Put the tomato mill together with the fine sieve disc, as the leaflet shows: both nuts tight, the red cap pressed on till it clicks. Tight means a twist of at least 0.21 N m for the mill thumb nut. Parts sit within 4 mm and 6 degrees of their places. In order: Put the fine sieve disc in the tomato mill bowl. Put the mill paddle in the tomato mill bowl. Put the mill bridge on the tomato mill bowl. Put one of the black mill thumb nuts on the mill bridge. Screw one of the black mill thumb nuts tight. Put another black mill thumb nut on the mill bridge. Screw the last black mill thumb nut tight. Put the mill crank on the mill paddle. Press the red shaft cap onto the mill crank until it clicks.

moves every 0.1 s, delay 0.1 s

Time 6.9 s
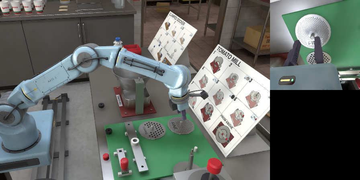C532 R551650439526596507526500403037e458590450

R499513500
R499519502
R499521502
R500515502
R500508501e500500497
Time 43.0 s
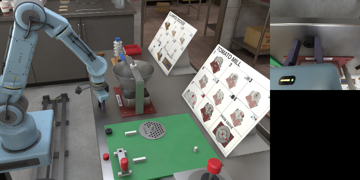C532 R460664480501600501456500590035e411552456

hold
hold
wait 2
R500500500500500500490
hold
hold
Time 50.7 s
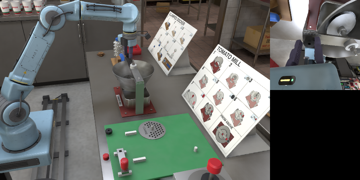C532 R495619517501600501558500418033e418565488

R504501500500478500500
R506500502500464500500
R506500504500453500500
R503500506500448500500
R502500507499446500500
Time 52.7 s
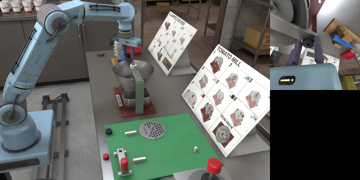C532 R489619522501600500412501547033e425562472

R500500493500449500500
R501500493500449501500
R502500493500449501500
R503500494500449500500
R504500495500450500500
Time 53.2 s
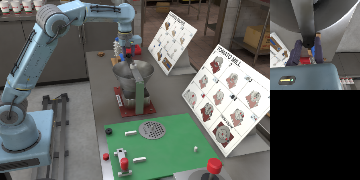C532 R489619518501600500408501462033e426562466

R505500495500453500500e510504489
R506500497500458500500
R505500499500468500500
R503500502500479500485
R502500502500489500500
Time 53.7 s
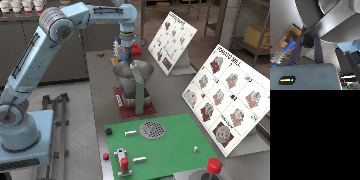C532 R492619516502600501473501404033e431563461

hold
hold
R500500500500500500500
hold
R500500500500500500490
hold
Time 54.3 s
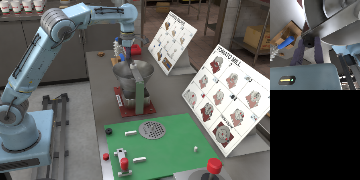C532 R492619517502600501483501401026e431564461

hold
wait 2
R498500500500518500500
R496500501500536500500
R496500502500545500500
R496500503500549500500
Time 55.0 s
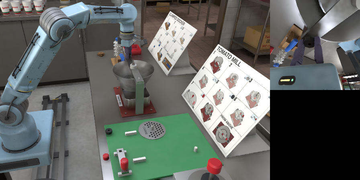C532 R491619517502600500458501409025e430563462

R497500504500551500500
R497500505500550500500
R498500505500551500500
R499500506500552500500
R501500506500552499500
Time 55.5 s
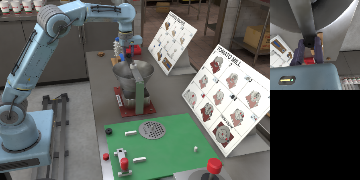C532 R490619519501600500405501470025e427562467

R502500506500552499500
R503500505500553499500
R504500504500553499500
R505500504500553499500
R505500503500553499500
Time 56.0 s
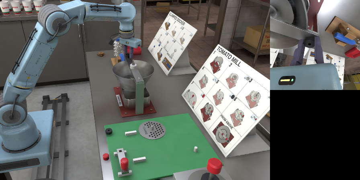C532 R490619522501600500423500563025e425563473

R506500502500554499500
R506500501500555499500
R506500499500554499500
R506500498500554500500
R505500497500555500500
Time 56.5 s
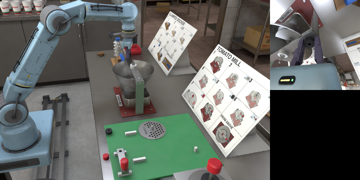C532 R493619523501600500523499597025e424564479

R505500496500555499500
R504500495500555499500
R503500494500555499500
R502500494500555499500e496499503
R500500494500556499500
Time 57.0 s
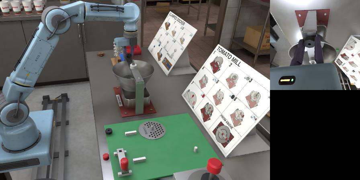C532 R496619521501600500595499530025e423565484

R499500494500555499500
R498500494500553499500
R497500495500547499500
R497500497500538499500
R498500498500526499500
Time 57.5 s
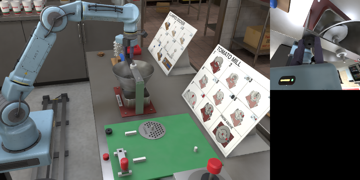C532 R495619518501600501577500437025e420565486

R499500499500515500510
R500500499500506500508
hold
hold
R500500500500496500500
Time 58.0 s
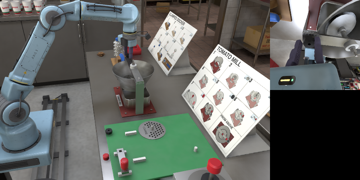C532 R495619517501600501558500418033e419564487

R503500500499484500500
R505500501499470500500
R505500504500457500500
R503500505500450500500
R502500507500446500500
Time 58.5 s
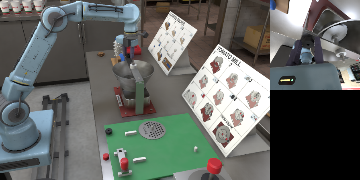C532 R496619518501600500586499449033e421565486

R501500508500444501500
R499500508500444501500
R498500507500444500500
R496500507500444500500
R495500506499445500500
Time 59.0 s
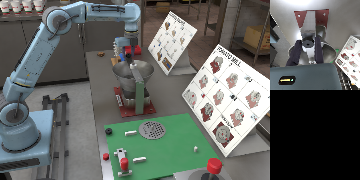C532 R496619522501600501588499548033e424566482

R494500505499443500500
R492500503500444500500
R492500501500444501500
R492500500500445500500
R493500499500444500500
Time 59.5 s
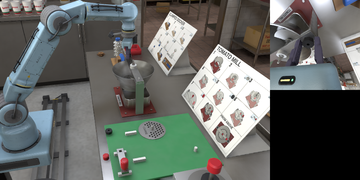C532 R493619524501600501512499599033e425564478

R493500497500445500500
R494500495499447500500
R495500494499447500500
R496500494500447500500
R498500493500447501500
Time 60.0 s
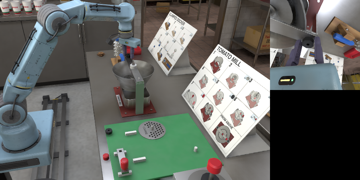C532 R489619522501600500416501554033e425562472

R499500492500448501500
R501500493500449500500
R502500493500448500500
R503500494500449500500
R504500494500449500500
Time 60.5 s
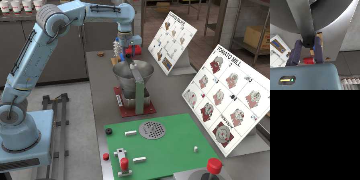C532 R489619518501600500408501460033e426562466

R505500495500451500500
R505500496500456501500
R505501498500464500500
R504500501500474500500
R502499503500485500485
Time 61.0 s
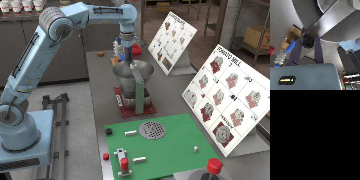C532 R492619516501600501469501405033e430563462

R501500502500493500500
hold
hold
hold
hold
R498501501500518500490
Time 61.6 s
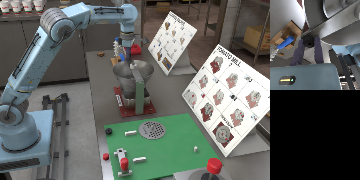C532 R492619517502600501483501401026e431564462

R497501501500536500500
R496501503500546500500
R496501503500549500500
R497501504500551500500e495498506
R498501505500550500500e496499506
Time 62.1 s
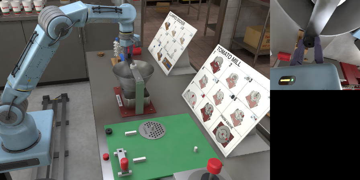C532 R490619518501600500428501431025e428562465

R499501505500550500500e496499508
R500501505500551499500e495500509
R501500506500553499500
R502500505500553500500
R503500505500553499500
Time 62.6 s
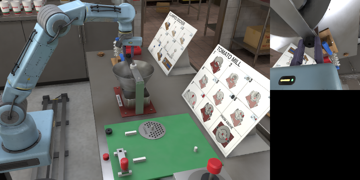C532 R490619520501600500402501518025e426562469

R504500504500552499500
R504500504500553499500
R505500503500553499500
R506500502500554499500
R506500501500556500500
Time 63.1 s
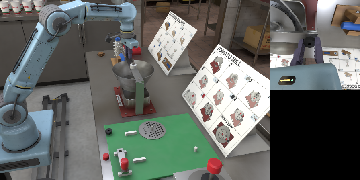C532 R491619523501600501452500588025e425563475

R506500499500555500500
R506500498500556499500
R505500497500555499500
R505500496500555499500
R504500495501555499500
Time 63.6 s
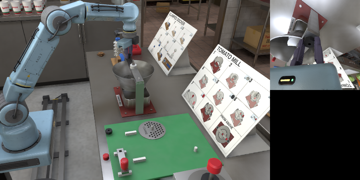C532 R495619522501600500561499580025e424565481

R503500495501555499500
R501500494500554499500
R500500494500554499500
R499500494500556499500
R498500495500553499500
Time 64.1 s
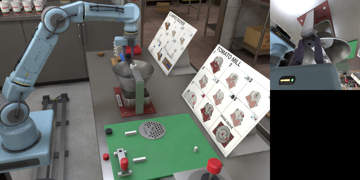C532 R496619519501600500599499489025e422565485

R497500496500547499500
R497500497500539499500
R498500498500527499500
R499500499500515500510
R500500499500506500508
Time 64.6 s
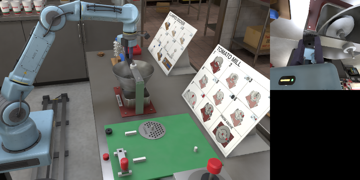C532 R495619517501600501565500424025e418565488

R500500500
hold
R501500500500496500500
R503500500500483500500
R505500501500469500500
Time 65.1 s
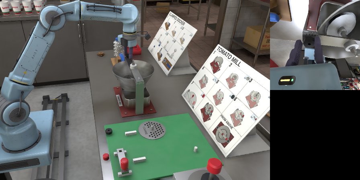C532 R495619517501600501559500420033e418565488

R505500503500457500500
R504500506500450500500
R502500507499446500500
R501500507499444500500
R499500507500445500500
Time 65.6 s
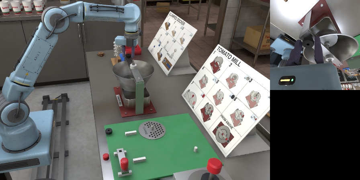C532 R497619519501600500599499488033e422566485

R498500507500445501500
R496500507500444501500
R495500506500444500500
R493500504500444500500
R492500504499445500500
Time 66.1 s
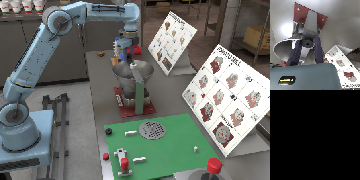C532 R495619523501600501560499580033e425565481

R493501502499445500500
R492500500500445500500
R493500498500445500500
R493500497500446500500
R494500495499447500500
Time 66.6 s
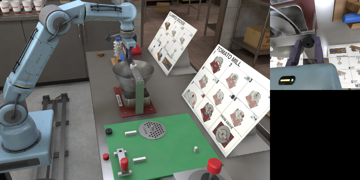C532 R491619524501600501461500592033e425563476

R495500494499446500500
R496500494500447501500
R498500493500448501500
R499499492500448500500e505499485
R500499493500449500500
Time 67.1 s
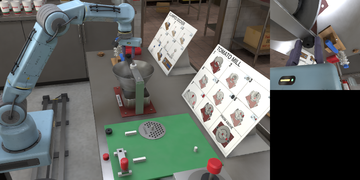C532 R489619520501600500401501517033e425562470

R502500493500449500500
R503501494500449500500
R504500494500450500500
R505500495500450501500
R505500497500456501500
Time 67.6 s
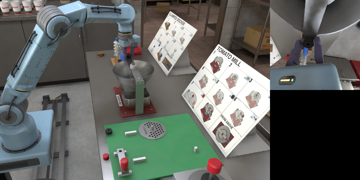C532 R490619517502600500423502436033e428562463

R505501498500464500500
R504500501500475500500
R503500502500485500485
R502500502500493500500
R500500500
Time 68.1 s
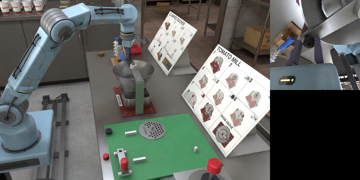C532 R492619516501600501481501402031e432564461

hold
hold
hold
R498500501500518500490
R496500502500536500500
R495500503500545500500
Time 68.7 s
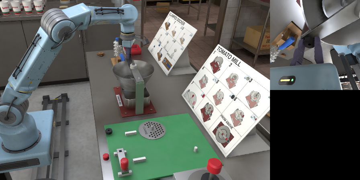C532 R492619517501600501480501402026e431564462

R496500503500549500500
R496500504500549499500
R497500505500551499500
R498500506500551500500
R499500506500552499500
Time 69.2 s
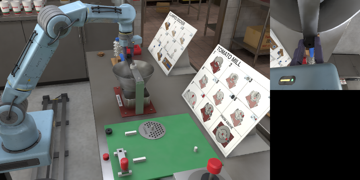C532 R490619518501600500408501461025e427562466

R500500506500552499500
R502500506500552499500
R503500506500552499500
R504500505500552499500
R505500504500552499500
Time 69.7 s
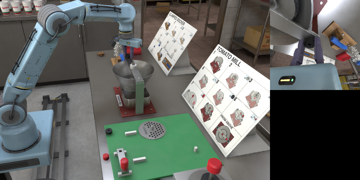C532 R490619521501600500417500555025e425563472

R506500503500554499500
R506500502500554499500
R507500501500555499500
R507500500500555500500
R506500498500556500500
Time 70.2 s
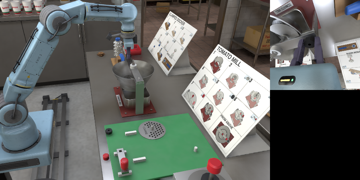C532 R492619523501600501492500600025e424564478

R506500497500554499500e500501505
R505499496500555499500
R504499495500555499500
R503499494500555499500
R502499494500554499500
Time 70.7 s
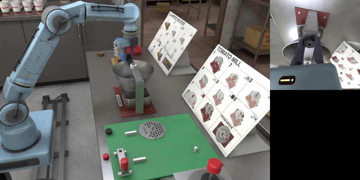C532 R495620521501600500588499548025e424565482

R500499493500555499500
R499499494500555499500
R498499494500554499500
R497499495500547499500
R497499496500539499500
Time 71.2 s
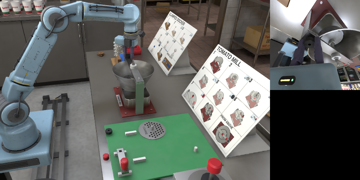C532 R496620518501600500587500451025e421565486

R498499497500526499500
R498499498500515500510
R499499499500506500508
hold
hold
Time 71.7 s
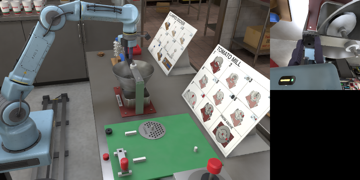C532 R495620517501600501558500418029e418564488

R501501500500496500500
R503501500500483500500
R505500501499469500500
R505500503499458500500
R504500506500450500500
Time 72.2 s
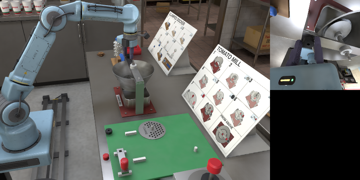C532 R496619517501600500576499435033e420565486

R502500507500445500500
R501500508500445500500
R499500508500444501500
R498500507499444501500
R496500507500445500500
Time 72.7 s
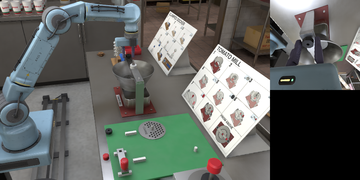C532 R497619521501600501596499529033e424566483

R494500506500444500500
R494500504499445500500
R493500503499445500500
R492501502500444501500
R492500500500444501500
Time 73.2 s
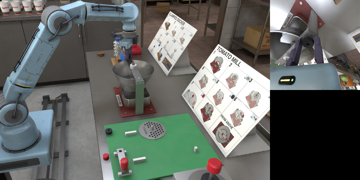C532 R494619524502600500523499597033e425565479

R493500498500444500500
R493500497500446500500
R494499495500446500500
R495500495500447500500
R496500494499448500500
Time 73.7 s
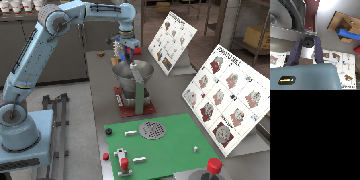C532 R490619523501600501435500576033e425562473

R497500493499449500500
R499500493500449500500
R501500492500449501500
R502500493500448501500
R503500494500448500500
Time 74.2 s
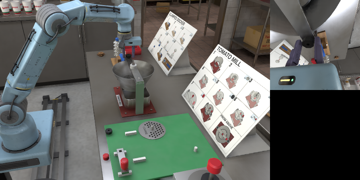C532 R489619519501600500402501479033e426561467

R504500494500450500500
R505500495500451500500
R505500496500456501500e510505490
R505500498500463500500
R505501501500475500500
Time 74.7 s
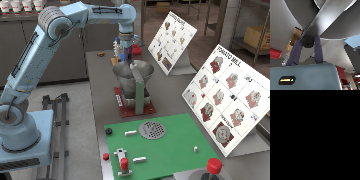C532 R491619516501600500451501413033e430563462

R502500503500485500485
R501500502500493500500
hold
hold
hold
